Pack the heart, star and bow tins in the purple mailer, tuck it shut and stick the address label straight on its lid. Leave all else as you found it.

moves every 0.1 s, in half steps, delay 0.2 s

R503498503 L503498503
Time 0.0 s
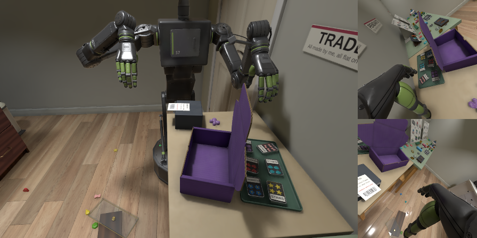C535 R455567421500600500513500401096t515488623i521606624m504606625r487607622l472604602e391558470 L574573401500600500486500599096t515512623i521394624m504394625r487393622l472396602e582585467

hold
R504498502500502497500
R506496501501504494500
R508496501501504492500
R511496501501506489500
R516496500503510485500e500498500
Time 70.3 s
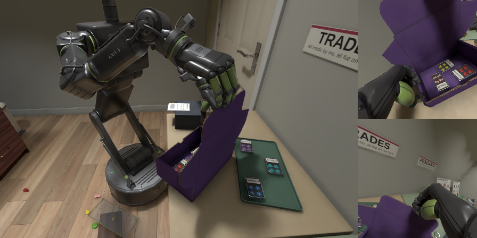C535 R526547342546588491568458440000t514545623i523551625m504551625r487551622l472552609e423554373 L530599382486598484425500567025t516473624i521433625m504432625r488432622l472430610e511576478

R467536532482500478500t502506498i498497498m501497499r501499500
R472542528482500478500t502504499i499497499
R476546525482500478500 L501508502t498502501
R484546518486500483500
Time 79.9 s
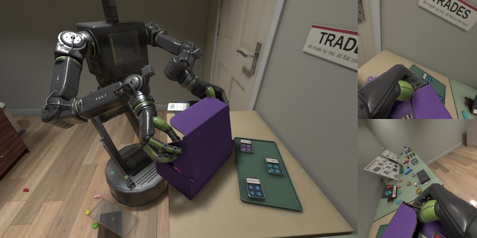C535 R499580332585541466456517412003t516539623i521552625m504562624r488563621l473557609e399584378 L538579374540552424418483445000t515460625i521446625m504445625r488445622l473443609e511556469

R486538524480500472500e469566548 L470528511474490480500e455610508
R486538521480498475500t500511496i499490496e470564552 L475532513474494475500e443616515
R491534518482498481500e478548546 L479530512477498475500i499506497r501506497e440606518
R494526515487496487500e487534534 L482528510480498478500e434592520
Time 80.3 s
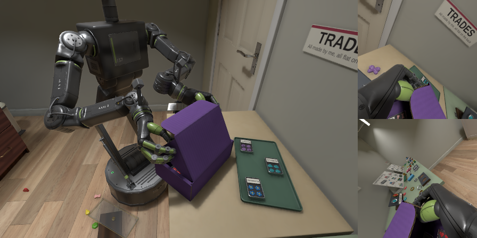C535 R495584336589516458456514411003t516540623i521554626m504562624r488563621l473556609e392596386 L533583377552529420420483442000t514461625i521448625m504445625r487444623l473443609e504576472

R500516510 L488520507486498483500e443564513
Rt500510497i499488495 L492512506493500488500e462536508
Ri499487495 Le480516504
hold
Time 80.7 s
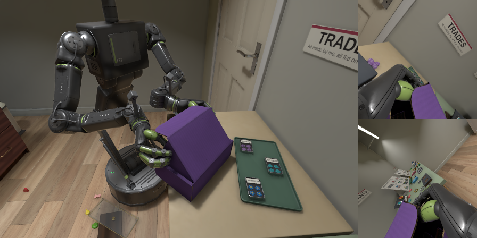C535 R494588337591505458458510410003t515540623i521553625m504562624r488563621l472556609e389600391 L530588379556510418418488443000t515460625i521446625m504445625r488444622l473443609e494591476

hold
hold
Rt501505498i500494498
Rt500501500i500501500e505510509
Rt500498500i500502500m500502500r500502500l500502500
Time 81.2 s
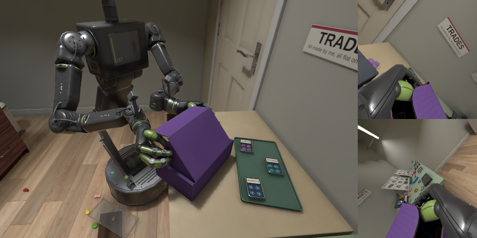C535 R494588337591505458458510410003t515540624i521553626m504562624r488563621l472556609e389600391 L530588379556509418418489443000t515460625i521446625m504444625r488444622l473443609e493592476

R502498506500500500500t500496500i500504500m500505500r500505500l500503500
R503498503t500488500i500513499m500511500r500511501l500513500 L498500501
Rt500476501i500530499m500518502r500520501l500526500
Rt500467501i499538498m500531502r500529501l500532499
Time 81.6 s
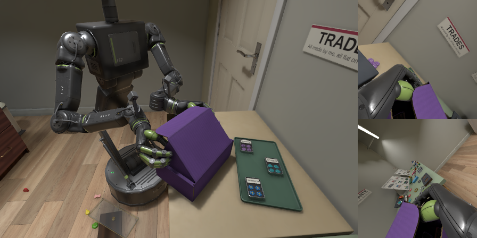C535 R494588338591505458458510410014t515535624i521560626m504567624r488569621l472561609e390601392 L529588379556509418418489443000t515460625i521446625m504445625r488444622l473443609e493592476

Rt501466501i499535499m500528502r500527501l499527496
Ri500519499m500523499r500521499l500518494 L503500503498500501500
Rt500487499i500506500m500509499r500509499
Rm500502499r500502499l500507497
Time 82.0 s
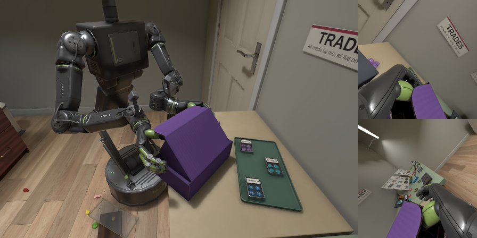C535 R494588338591505458458510410085t515499626i520601625m504598627r487599623l472594607e390601392 L529588379556509417418489444000t515460625i521447625m504445625r488444622l473443609e493592476

hold
R500496503r500499500
Re502508509 L501500504
R498494504 L502500506
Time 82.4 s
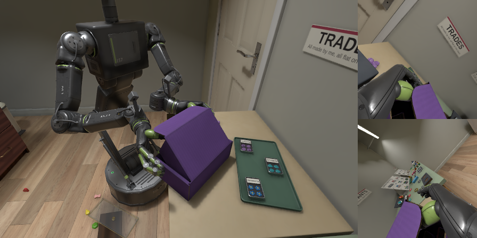C535 R494588338591505458458510410096t515492624i521602625m504602625r487604621l472602604e390601392 L529588379556508417418489444000t515460625i521447625m504445625r488445622l473443609e493592476

R497494505e501512514 Li499506498
R491494508e497512515
R484496513500498503500e486510514
R473494514496494508500e471506508
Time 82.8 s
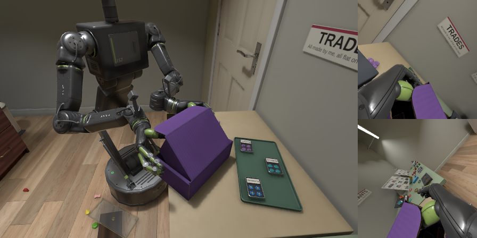C535 R494588338591505458458510410096t515492624i521602625m504602625r487603622l472602604e390604395 L530588379556508417418489444000t515460625i521447625m504445625r488445622l473443609e493592477

R464494516493488513500e453502502
R460492514491484520500e440488490
R461492509487480526500 L501500504
R465494505486478530500
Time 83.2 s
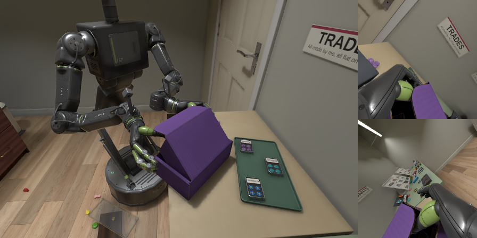C535 R487587341592511464463504407096t515492624i521602625m504602625r487603622l472602604e381604395 L529588379556508417418489444000t515460625i520447625m504445625r488445622l473443609e493592477

R470494504487478529500
R472492507487478529500
R474492509487478529500
R476490509486478530500
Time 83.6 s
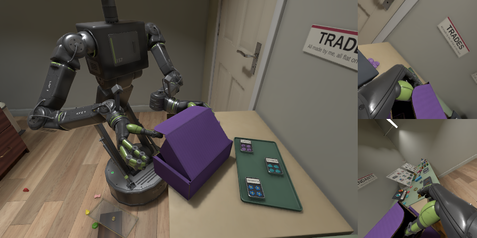C535 R479587342593531478481487403096t515492624i521602625m504602625r487603622l472602604e367592387 L530588379556508417418489444000t515460625i520447625m504445625r488445622l473443609e493592477

R478486511486478530500
R479482515487478531500
R482480522487478531500
R487476529486480530500
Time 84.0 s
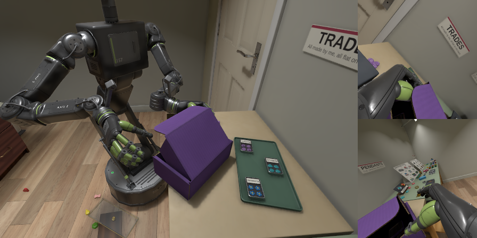C535 R475586344587547488499476403096t515492624i521602625m504602625r487603622l472602604e357577380 L530588379556508417418489444000t515460625i520447625m504445625r488445622l473443609e493592477

R492468538484480528500
R501462546486482530500
R513456554487482531500
R527454555487482531500
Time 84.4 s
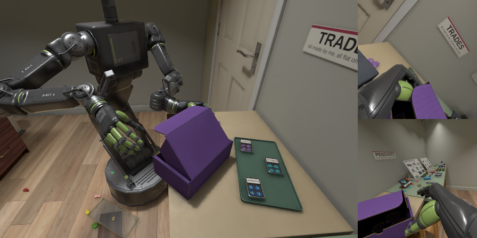C535 R472581351576565494520468407096t515492624i521602625m504602625r487603622l472602604e355565376 L530588379556508417418489444000t515460625i520447625m504445625r488445622l473443609e493592477

R537454552488482533500e573498472
R548456546489480534500
R556462534492480535500 Lt501482493i500505498m501505498r500506497
R562472522495482535500
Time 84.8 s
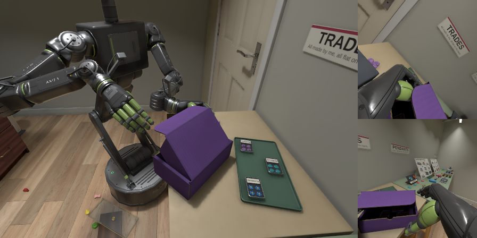C535 R478572362559581496539467414096t515492624i521602625m504602625r487603622l472602604e370565370 L530588379556508417418489444000t515460625i520447625m504445625r488445622l473443609e493592477

R563478511497482534500
R562486501497482534500
R562492494497482534500
R564498489497482534500
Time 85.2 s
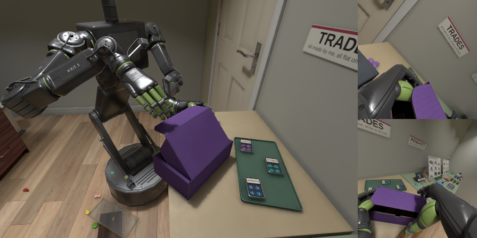C535 R490568365536593501558478422096t515492624i521602625m504602625r487603622l472602604e394561367 L530588379556508417418489444000t515460625i521447625m505445625r487445621l473443609e493592477

R564504487497484534500
R558512486497484531500
R551522487497486525500
R538524487498490520500
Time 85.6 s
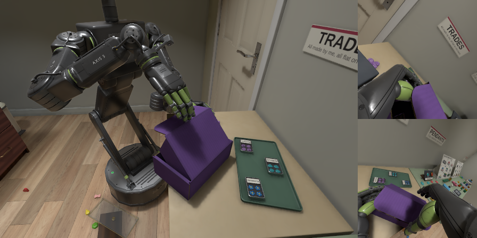C535 R503569362510599502572494431096t515492624i521602625m504602625r487603622l472602604e414554370 L530588379556508417418489444000t515460625i521447625m505445625r487445621l473443609e493592477

R522518492499494511500
R509510498
hold
hold
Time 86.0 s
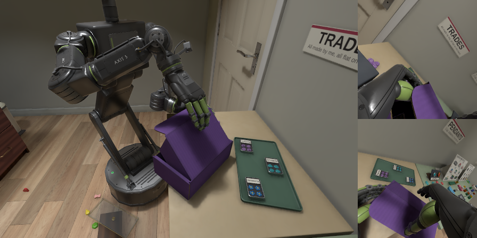C535 R510574360497600502577504436096t515492624i521602625m504602625r487603622l472602604e421553372 L530588379556508417418489444000t515460625i521447625m505445625r487445621l473443609e493592477

hold
R498504504500502500500 Lt500491497i500502499m500502499r501503499
R498512504500504500500 Lt501500500i500501500m500501500r500501500
R497518505500506500500 Lt500502500i500498500m500498500r500498500l500498500
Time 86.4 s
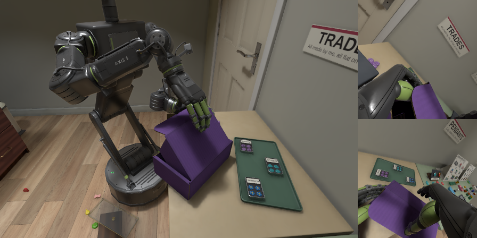C535 R510574360498600502576503435096t515492624i521602625m504602625r487603622l472602604e421553372 L530588379556508417418489444000t515460625i521446625m505445625r487445621l473443609e493592477

R497518505 L500498503t500503500i500495500m500495500r500496500l500495500
R497510505500502500500 L499496506t500510499i500489500m500490500r500488500l501492500
R498502504 L496494508t500511499r500491500l500492500e508496501
L489490514503502500500t500511499l500494500e518494503
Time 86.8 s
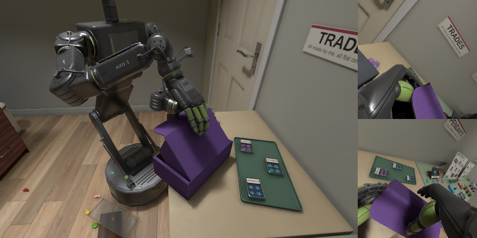C535 R509578360498600503575503433096t515491624i521602625m504602625r487603622l472602604e420555372 L530588379556509417418489444006t515464625i521443625m505442625r487442622l473440609e493592477

Rt502500500 L481488521506504501500t501507499i500497501e523494509
L476486527513506500500t501504499m499499500e532492518
Rt504501501 L472488536520512499500e537492524
Rt504504502 L475488539527516501500t501500500e534500532
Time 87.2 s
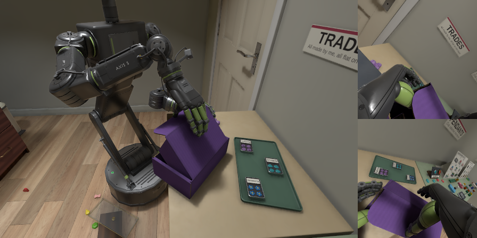C535 R509578360497600503574504433096t513489623i521602625m504602625r487603622l472602604e420555372 L527587382554511416417490445025t515475624i521435625m505435625r487434622l473433609e499591480

L479488538530518502500t501499501
Rt502507502 L482490535533520502500t501497500i500503499m500501500
Rt501506502 L487492531533518502500t501490498i500506498m500503499
L492492525526516500500t502484496i500509497m500505498
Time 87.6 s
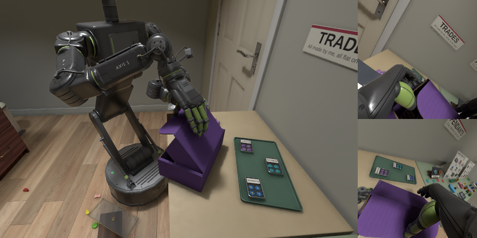C535 R509578360497600503574504433096t516489624i521602625m504602625r487603622l472602604e420555372 L521586390544528415411501455026t515475624i521434626m504434625r487434622l473432609e506591487

Rt500503501 L495494519518512500500m500504499
L499496511510506500500t499505502i500494501m500497501
Rt499501500 Li500492503
Li500493502
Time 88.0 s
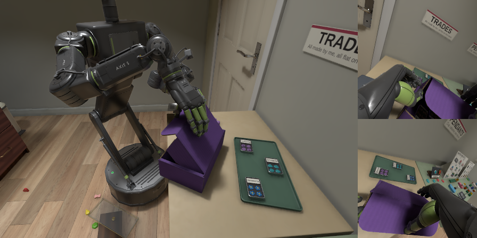C535 R509578360498600503574504433094t517493625i521602625m504602625r487603622l472602604e420555372 L519585395534544417406507465005t517461620i521443623m504439624r487434622l473432609e510590490

Rt499500500
Rt499499500 Lt500501501
hold
Rt498499500
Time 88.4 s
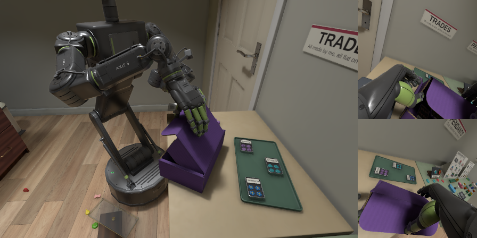C535 R509578360498600503574504433095t516492624i521602625m504602625r487603622l472602604e420555372 L519586395534544417406508465022t515472624i521435625m504434625r487434622l473432609e510590490

hold
R498498501
hold
hold
Rt500499500
